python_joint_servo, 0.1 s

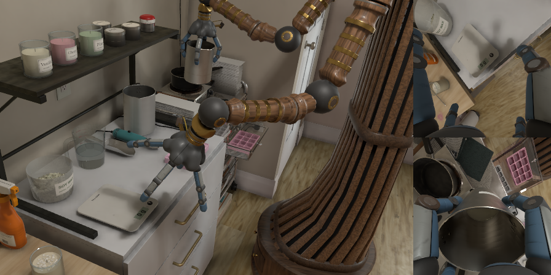R joints -39 33 56 94 -29 -109 -112, 698 -238 416, 4 -1 -100, 2 100 -1, 125, tips 0 -71 179, 71 0 178, 0 73 179, -73 0 179. L joints 43 18 -3 82 20 -79 33, 662 616 301, 46 -4 -89, -26 -96 -10, 195, tips 0 110 179, 146 0 157, 0 -109 179, -146 0 158. Torso joints 609. Camera 453 1532 992, 9 -86 -50, -99 -14 8
right.servo_j([-0.684, 0.583, 0.970, 1.641, -0.501, -1.904, -1.951])
right.gripper.move(0.125)
right.move_thumb(0.000, -0.071, 0.179)
right.move_index(0.071, 0.000, 0.178)
right.move_middle(0.000, 0.073, 0.179)
right.move_ring(-0.073, 0.000, 0.179)
left.servo_j([0.749, 0.306, -0.051, 1.426, 0.355, -1.380, 0.574])
left.gripper.move(0.195)
left.move_thumb(0.000, 0.110, 0.179)
left.move_index(0.146, 0.000, 0.157)
left.move_middle(0.000, -0.109, 0.179)
left.move_ring(-0.146, 0.000, 0.158)
torso.move(0.609)

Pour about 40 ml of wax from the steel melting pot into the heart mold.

right.servo_j([-0.783, 0.526, 0.946, 1.690, -0.452, -1.905, -1.983])
right.gripper.move(0.110)
right.move_thumb(0.000, -0.051, 0.175)
right.move_index(0.040, 0.000, 0.173)
right.move_middle(0.000, 0.041, 0.173)
right.move_ring(-0.041, 0.000, 0.174)
left.servo_j([0.749, 0.305, -0.051, 1.424, 0.355, -1.377, 0.573])
left.move_index(0.145, 0.000, 0.158)
left.move_middle(0.000, -0.110, 0.180)
torso.move(0.611)
